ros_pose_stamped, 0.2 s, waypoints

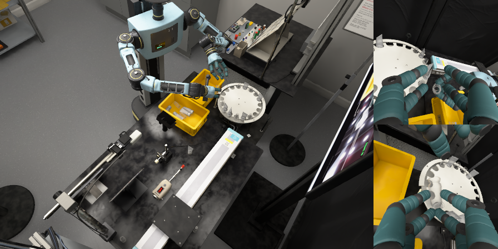R 575 45 995, 1 78 -63, 85 33 42, 14, tips 18 -15 131, 19 15 131, -19 5 131, -19 -7 131. L 540 102 1069, 90 -15 -41, 7 -87 48, 26, tips 19 21 132, 19 -21 131, -19 -22 131, -19 22 131. Base. Camera 1170 -691 2110, -40 35 -85, 60 80 5
right_pose: {position: {x: 0.5753, y: 0.0452, z: 0.9946}, orientation: {x: -0.438, y: -0.790, z: -0.378, w: 0.203}}
right_gripper: {position: 0.0139}
right_thumb: {thumb_x: 0.0183, thumb_y: -0.0152, thumb_z: 0.1306}
right_index: {index_x: 0.0186, index_y: 0.0149, index_z: 0.1310}
right_middle: {middle_x: -0.0186, middle_y: 0.0047, middle_z: 0.1309}
right_ring: {ring_x: -0.0186, ring_y: -0.0072, ring_z: 0.1308}
left_pose: {position: {x: 0.5397, y: 0.1023, z: 1.0694}, orientation: {x: 0.823, y: 0.161, z: 0.510, w: 0.193}}
left_gripper: {position: 0.0263}
left_thumb: {thumb_x: 0.0186, thumb_y: 0.0214, thumb_z: 0.1315}
left_index: {index_x: 0.0186, index_y: -0.0211, index_z: 0.1313}
left_middle: {middle_x: -0.0186, middle_y: -0.0216, middle_z: 0.1312}
left_ring: {ring_x: -0.0186, ring_y: 0.0217, ring_z: 0.1308}
base: {forward: 0.0000, left: 0.0000, turn_left: 0.000}

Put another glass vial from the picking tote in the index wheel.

right_pose: {position: {x: 0.5761, y: 0.0537, z: 0.9986}, orientation: {x: -0.445, y: -0.775, z: -0.390, w: 0.223}}
right_gripper: {position: 0.0004}
right_thumb: {thumb_x: 0.0183, thumb_y: -0.0105, thumb_z: 0.1292}
right_index: {index_x: 0.0186, index_y: 0.0075, index_z: 0.1284}
right_middle: {middle_x: -0.0186, middle_y: -0.0030, middle_z: 0.1278}
right_ring: {ring_x: -0.0186, ring_y: 0.0005, ring_z: 0.1276}
left_pose: {position: {x: 0.5414, y: 0.1000, z: 1.0647}, orientation: {x: 0.823, y: 0.161, z: 0.510, w: 0.192}}
left_thumb: {thumb_x: 0.0186, thumb_y: 0.0212, thumb_z: 0.1318}
left_index: {index_x: 0.0186, index_y: -0.0215, index_z: 0.1313}
left_middle: {middle_x: -0.0186, middle_y: -0.0222, middle_z: 0.1305}
left_ring: {ring_x: -0.0186, ring_y: 0.0217, ring_z: 0.1317}
base: {forward: 0.0000, left: -0.0001, turn_left: -0.001}
